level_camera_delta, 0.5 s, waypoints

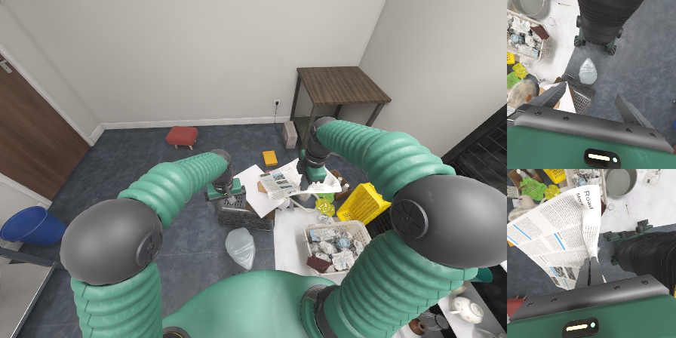R 187 559 368, 0 100 0, 14 0 -99, 2. L -98 638 328, 0 100 0, -98 0 -22, 110. Base. Camera 1600, 0 78 63, 100 0 0

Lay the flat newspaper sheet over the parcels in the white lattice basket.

R501625499500500500504 L499625499 B500500500
